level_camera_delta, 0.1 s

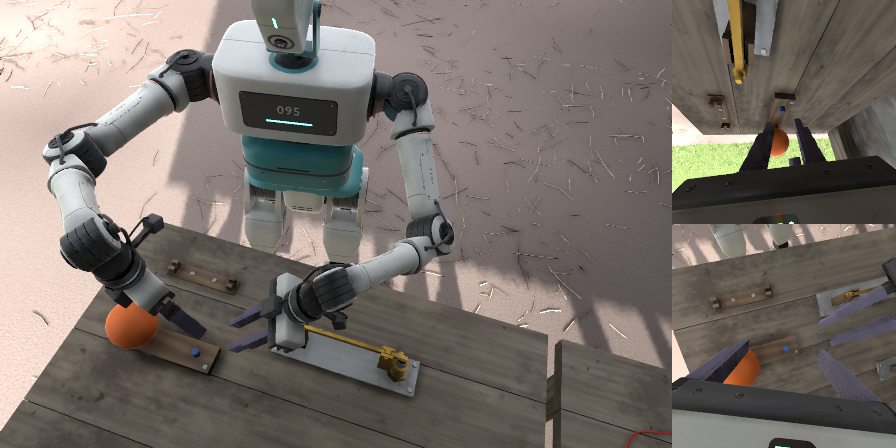R -275 797 360, 21 98 6, 75 -12 -65, 128. L -162 840 329, -71 70 -4, 6 0 -100, 39. Base. Camera 972, 3 81 58, 100 -4 0

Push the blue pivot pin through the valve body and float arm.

R457499503495484509500 L452516500500501500500 B500500500
